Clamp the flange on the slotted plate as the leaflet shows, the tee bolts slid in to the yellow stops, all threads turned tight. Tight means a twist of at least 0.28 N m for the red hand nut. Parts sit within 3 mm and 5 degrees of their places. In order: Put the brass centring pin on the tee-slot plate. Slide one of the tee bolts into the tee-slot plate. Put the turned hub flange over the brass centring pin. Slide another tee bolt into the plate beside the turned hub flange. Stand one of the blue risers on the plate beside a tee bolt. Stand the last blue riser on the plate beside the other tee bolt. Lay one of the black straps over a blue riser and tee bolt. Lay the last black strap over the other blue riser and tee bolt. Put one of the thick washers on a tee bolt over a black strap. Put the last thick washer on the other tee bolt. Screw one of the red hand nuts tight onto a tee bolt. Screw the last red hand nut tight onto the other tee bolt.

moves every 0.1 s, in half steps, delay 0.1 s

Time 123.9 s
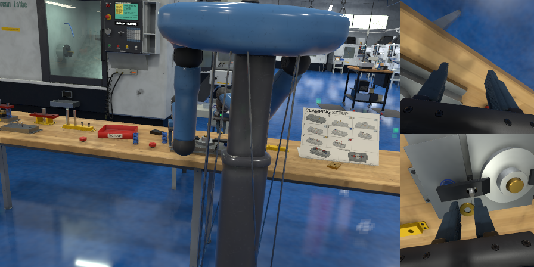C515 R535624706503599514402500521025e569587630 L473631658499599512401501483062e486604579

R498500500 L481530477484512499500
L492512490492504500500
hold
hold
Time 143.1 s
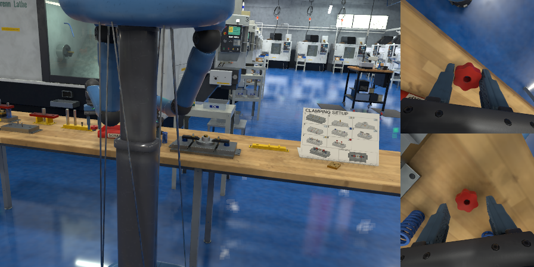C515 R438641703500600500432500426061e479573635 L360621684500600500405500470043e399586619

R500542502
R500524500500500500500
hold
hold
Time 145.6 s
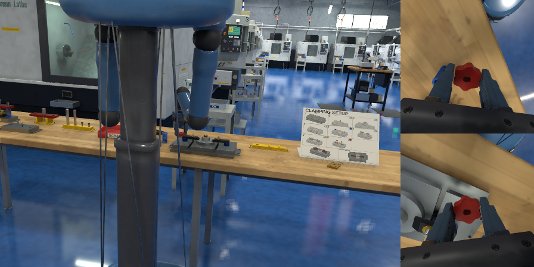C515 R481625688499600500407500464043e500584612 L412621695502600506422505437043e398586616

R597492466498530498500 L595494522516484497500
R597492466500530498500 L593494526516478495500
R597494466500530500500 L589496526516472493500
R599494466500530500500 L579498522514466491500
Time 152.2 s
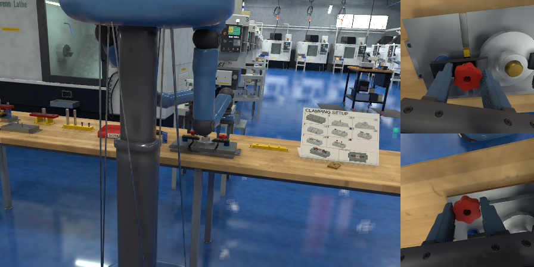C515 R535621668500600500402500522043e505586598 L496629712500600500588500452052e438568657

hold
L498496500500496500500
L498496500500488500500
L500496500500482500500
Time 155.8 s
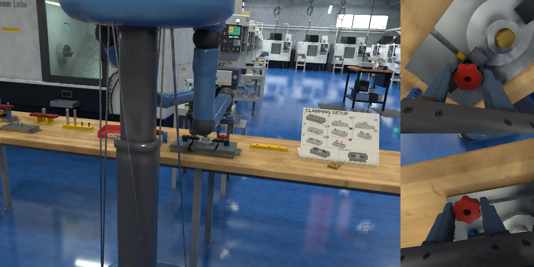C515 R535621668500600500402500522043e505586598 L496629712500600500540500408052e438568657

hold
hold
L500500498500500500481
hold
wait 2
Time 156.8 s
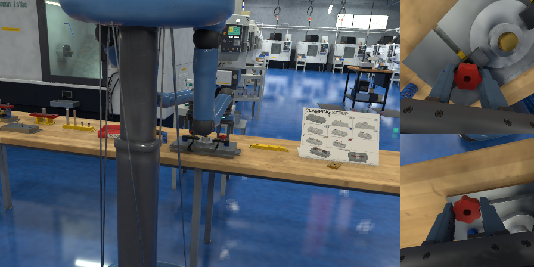C515 R535621668500600500402500522043e505586598 L496629712500600500541500409043e438568657

L500500500500596500500
L500500500500604500500
L500500500500606500500
L498500500500606500500
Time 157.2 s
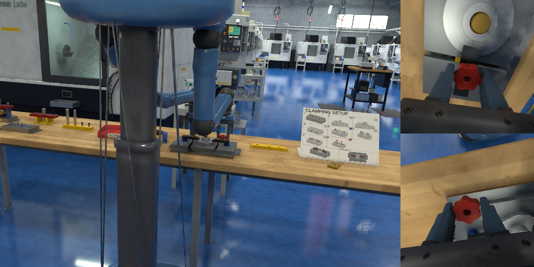C515 R535621668500600500402500522043e505586598 L496629712500600500472500404043e438568657

L498500500500606500500
L498500500500606502500
L498500500500606502500
L498500500500606502500
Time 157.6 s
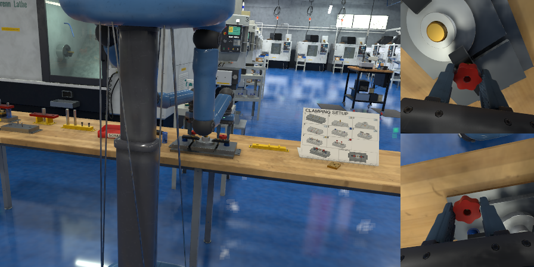C515 R535621668500600500402500522043e505586598 L496629712500600500407500463043e438568657

L498500500500606502500
L498500500500606502500
L498500500500606502500
L498500500500606502500
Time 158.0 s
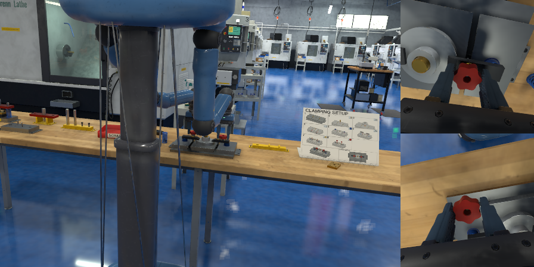C515 R535621668500600500402500522043e505586598 L496629712500600500409501541043e438568657

L498500500500606502500
L498500502500606500500
L498500502502606500500
L498500502502606500500
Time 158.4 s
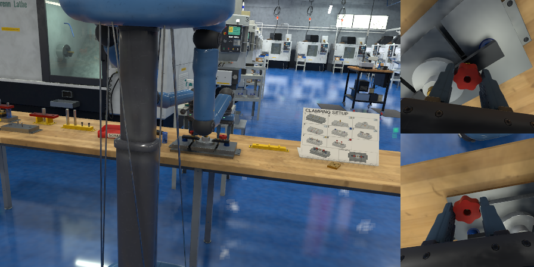C515 R535621668500600500402500522043e505586598 L496629712501600499467501594043e438568657

L498500502502608502500
L498500502502608502500
L498500502502606500500
L498500502502606500500
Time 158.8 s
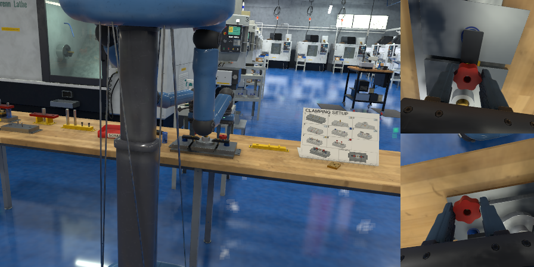C515 R535621668500600500402500522043e505586598 L496629712500600499546501589043e438568657

L498500502502606500500
L500500502502606500500
L500500502502606500500
L500500502502606500500
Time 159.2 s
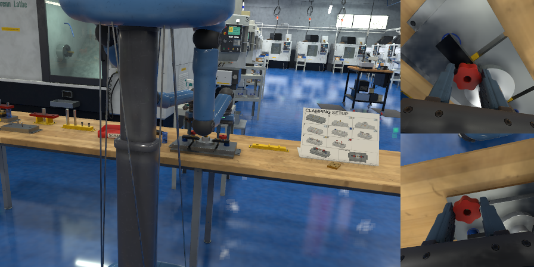C515 R535621668500600500402500522043e505586598 L495629712500600499592500538043e438568657

L500500502500606500500
L500500502500606500500
L500500500500582500500
L500500500502540500500
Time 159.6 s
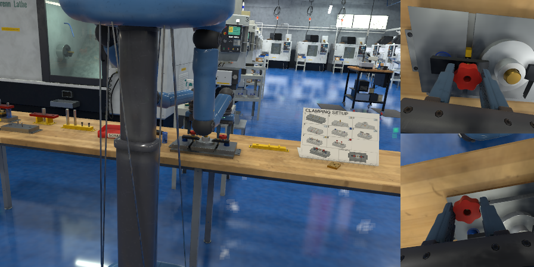C515 R535621668500600500402500522043e505586598 L496629712500600499592500462043e438568657

hold
hold
L500500500500500500510
L500500500500500500509
hold
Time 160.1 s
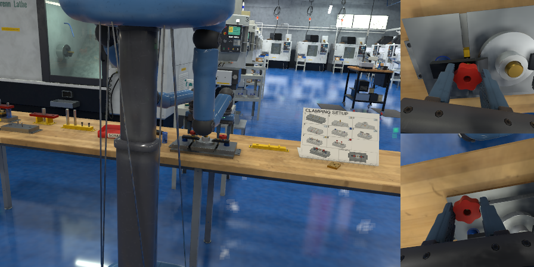C515 R535621668500600500402500522043e505586598 L496629712500600500588500453043e438568657

hold
hold
hold
L498498500500498500500
L500498500500490500500
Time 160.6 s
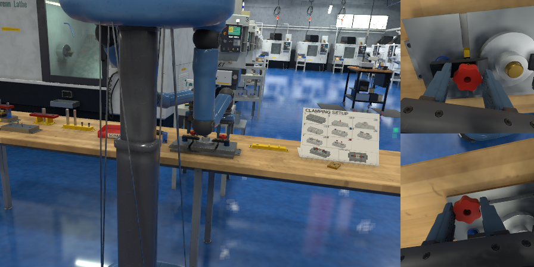C515 R535621668500600500402500522043e505586598 L496629712500600500588500453052e438568657

L500500500500484500500
L500500500500482500500
L500500500500478500500
L500500500500448500500
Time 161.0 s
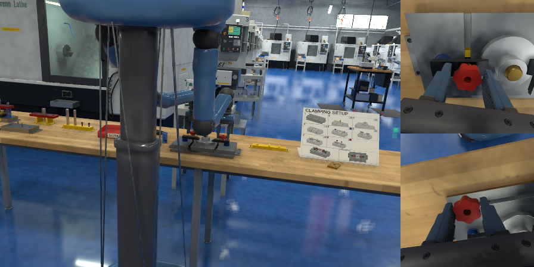C515 R535621668500600500402500522043e505586598 L496629712500600500592500462052e438568657

L500498500500414500500
L500498500500400500500
L500498500500396500500
L500500498500396500500
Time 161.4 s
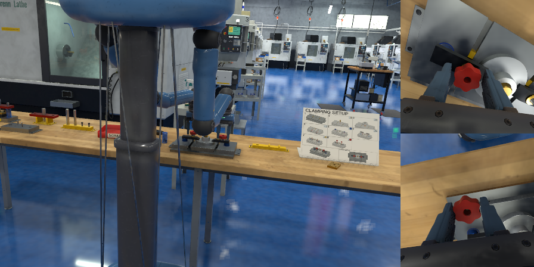C515 R535621668500600500402500522043e505586598 L496629712500600500599500517052e438568657

L500500498500396500500
L500500500500396500500
L500500500500396500500
L500500500500398500500
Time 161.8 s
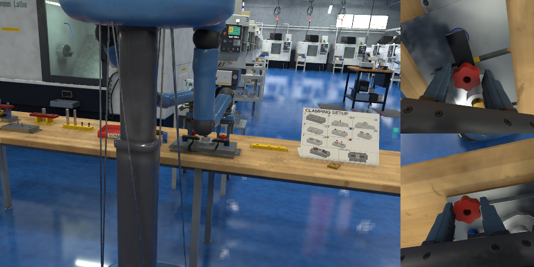C515 R535621668500600500402500522043e505586598 L496629712500600500557500582052e438568657

L500498500500398500500
L500498500500396502500
L500500498500396502500
L500500498500396500500
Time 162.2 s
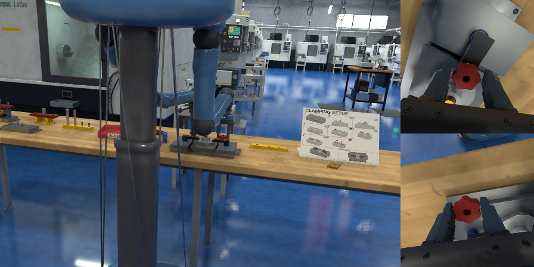C515 R535621668500600500402500522043e505586598 L496629712500600500483500598052e438568657

L500500500500396500500
L498500500500396500500
L498498500500398500500
L500498500500398500500
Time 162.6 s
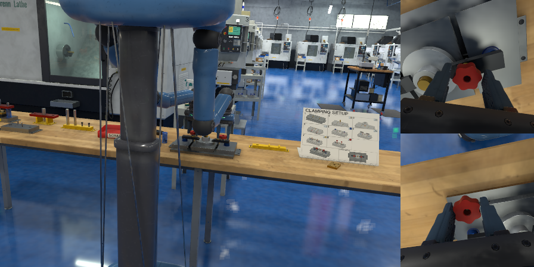C515 R535621668500600500402500522043e505586598 L496629712500600500418500557052e438568657

L500500500500396500500
L500500500500396500500
L500500500500396500500
L500498500500396500500
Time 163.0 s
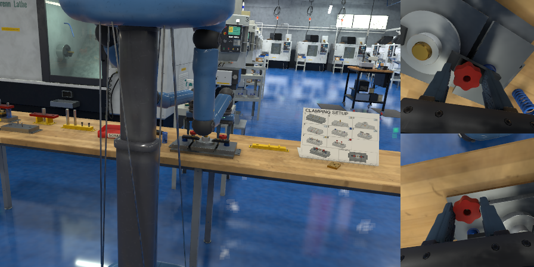C515 R535621668500600500402500522043e505586598 L496629712500600500402500482052e438568657

L500498498500396500500
L500500498500398500500
L500500500500398500500
L500500500500396500500
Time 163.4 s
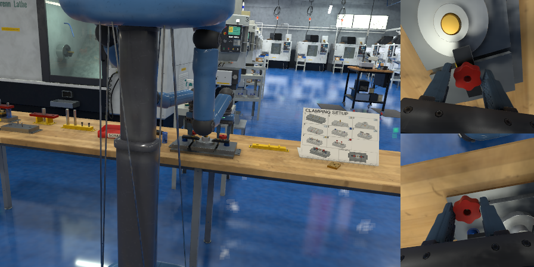C515 R535621668500600500402500522043e505586598 L496629712500600499452500413052e438568657

L500500500500396502500
L500500500500398502500
L500498500502404500500
L500498500502440500500
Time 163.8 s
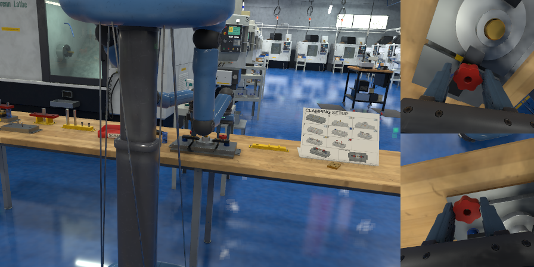C515 R535621668500600500402500522043e505586598 L496629712500600499518499402052e438568657

L500500498500480500500
hold
L498500500500500500500
L498498500500500500481
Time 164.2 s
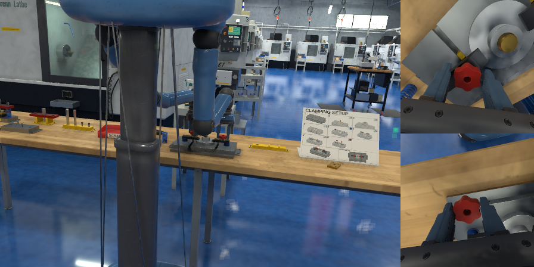C515 R535621668500600500402500522043e505586598 L496629712500600500544500410052e438568657

L500498500
hold
L500500500
hold
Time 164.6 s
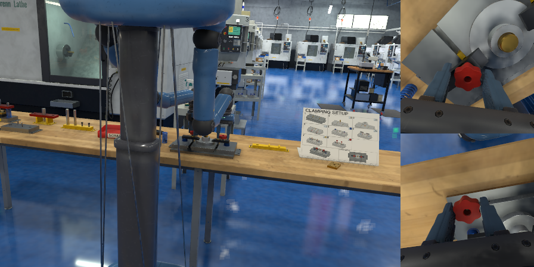C515 R535621668500600500402500522043e505586598 L496629712500600500544500410043e438568657

hold
L500500500500508500500
L500500500500544500500
L500500500500584500500
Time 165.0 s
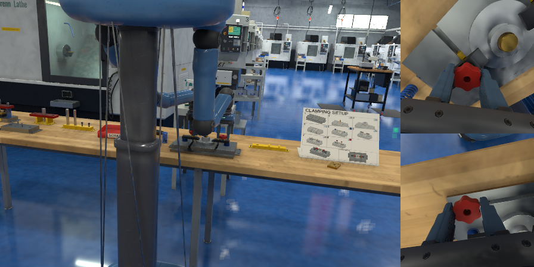C515 R535621668500600500402500522043e505586598 L496629712500600500538500407042e438568657

L500500500500602500500
L500500500500606500500
L498500500500606500500
L498500500500606500500
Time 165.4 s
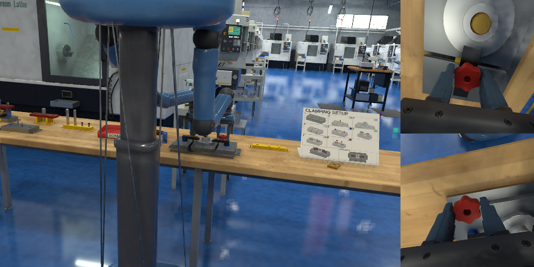C515 R535621668500600500402500522043e505586598 L496629712500600500472500404042e438568657

L498500500500606500500
L498500500500606500500
L498500500500606500500
L498500500500606502500
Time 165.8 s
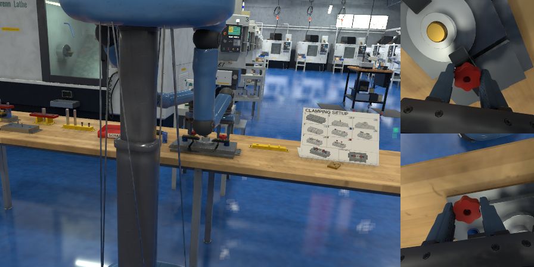C515 R535621668500600500402500522043e505586598 L496629712501600500407500463042e438568657

L498500500500606502500
L498500500502608502500
L498500502502606500500
L498500502500606500500
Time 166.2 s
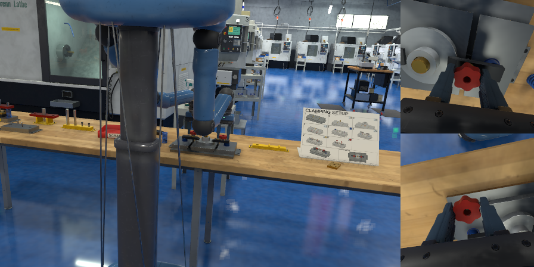C515 R535621668500600500402500522043e505586598 L496629712500600500405500532042e438568657

L500500502500606502500
L500500502502606502500
L498500502502606500500
L498500502502606500500
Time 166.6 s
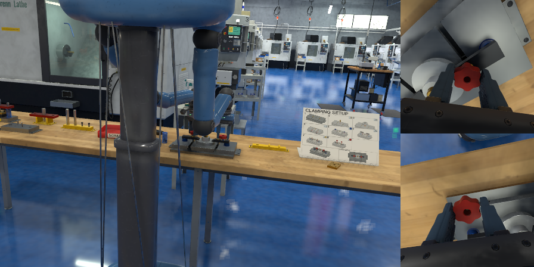C515 R535621668500600500402500522043e505586598 L496629712500600499458501591042e438568657

L500500502502606500500
L500500502502606500500
L500500502502606500500
L500500502502608500500
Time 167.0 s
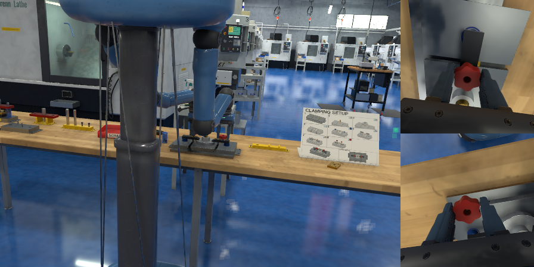C515 R535621668500600500402500522043e505586598 L496629712500600499536501593042e438568657

L500500502502606500500
L500500502502606498500
L500500502502606498500
L500500500502606498500
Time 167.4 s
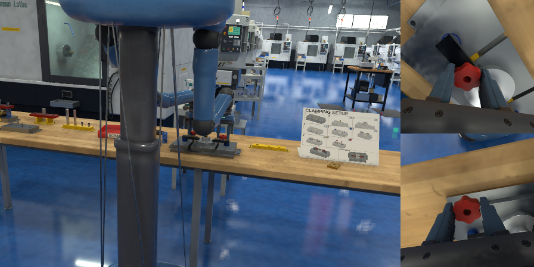C515 R535621668500600500402500522043e505586598 L496629712500600499592501538042e438568657

L500500500500606500500
L500500500500600500500
L500500500500562500500
L500500500500522500500
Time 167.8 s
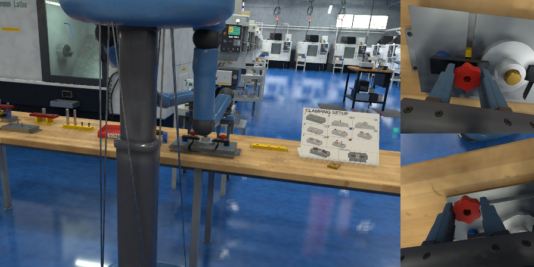C515 R535621668500600500402500522043e505586598 L496630712500600500592500462042e438568657

hold
hold
L500500500500500500510
hold
hold
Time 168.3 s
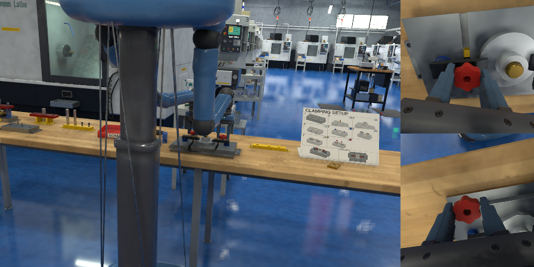C515 R535621668500600500402500522043e505586598 L496630712499600500588500453042e438568657

hold
L500500500500498498500
L500500500500490498500
L498498500500484500500
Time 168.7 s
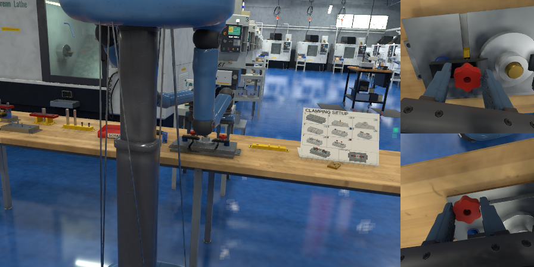C515 R535621668500600500402500522043e505586598 L496630712500600500589500453052e438568657

L498498500500482500500
L500500500500478500500
L500500498500448500500
L500498498500414500500
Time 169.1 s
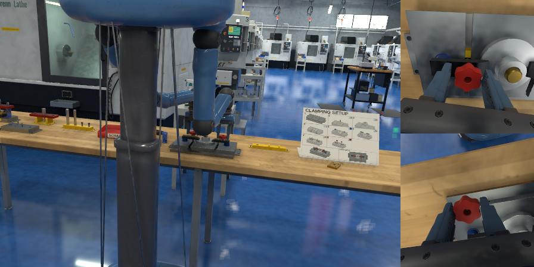C515 R535621668500600500402500522043e505586598 L496630712500600500594500467052e438568657

L500500500500400500500
L500500500500398502500
L500500500500396502500
L500498500500396500500
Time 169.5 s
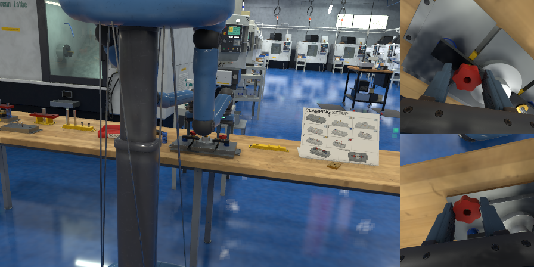C515 R535621668500600500402500522043e505586598 L496630712500600500593500536052e438568657

L500498500500396500500
L500500498500396500500
L500500498500398500500
L500500500500398500500
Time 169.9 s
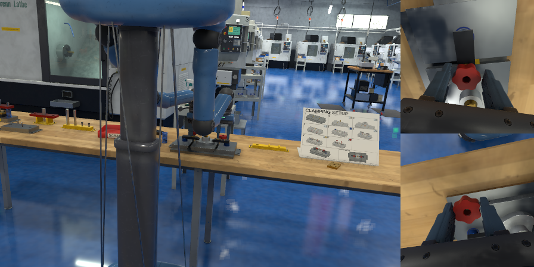C515 R535621668500600500402500522043e505586598 L496630712500600500540500592052e438568657

L500500500500396500500
L500498500500396500500
L498498500500398500500
L498500500500398500500
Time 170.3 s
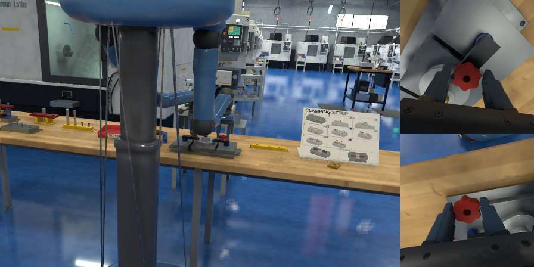C515 R535621668500600500402500522043e505586598 L496630712500600500463500593052e438568657

L500500500500396500500
L500500498500396500500
L500500498500396500500
L500500500500398500500
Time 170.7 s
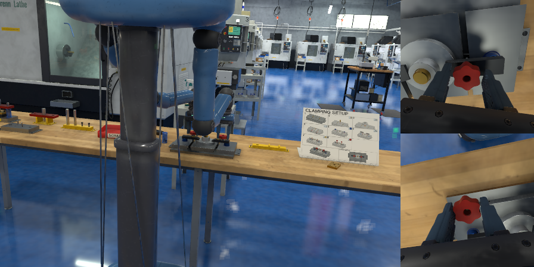C515 R535621668500600500402500522043e505586598 L496630712500600500408500540052e438568657

L500498500500398500500
L500498500500396500500
L500500500500396500500
L500500500500396500500
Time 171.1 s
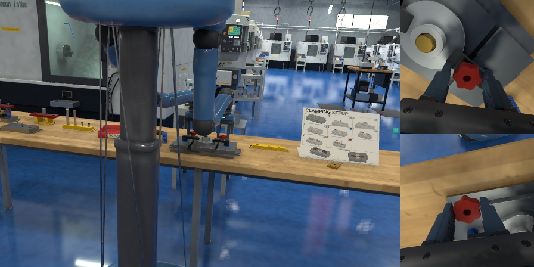C515 R535621668500600500402500522043e505586598 L496629712500600500407500463052e438568657

L500500500500396500500
L500498500500396500500
L500498500500396500500
L500500500500398500500
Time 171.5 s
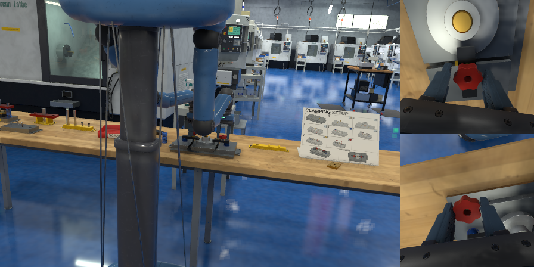C515 R535621668500600500402500522043e505586598 L496630712500600500461500408052e438568657

L500500500500398500500
L500498500500404500500
L500498498500440500500
L498500498502478500500
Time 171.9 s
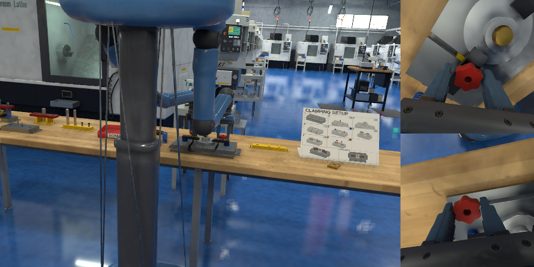C515 R535621668500600500402500522043e505586598 L496629712500600499540500408052e438568657

hold
L500500500
L500500500500502500481
hold
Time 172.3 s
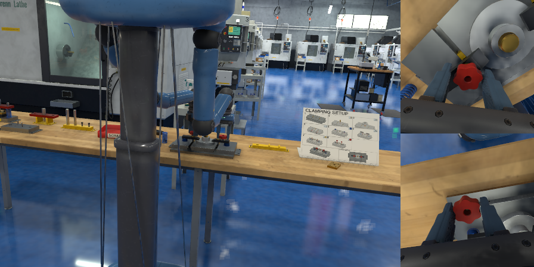C515 R535621668500600500402500522043e505586598 L496630712500600500544500410052e438568657

hold
hold
L500498500500508500500
L500500500500544500500
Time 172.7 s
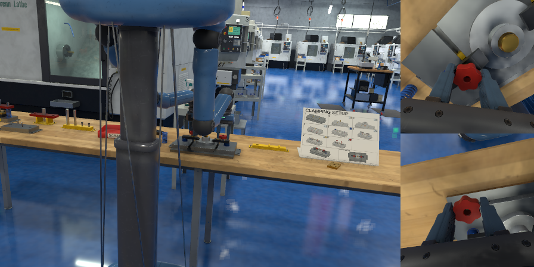C515 R535621668500600500402500522043e505586598 L496630712500600500543500410042e438568657

L500500500500584500500
L500500500500602500500
L500500500500606500500
L500500500500608500500
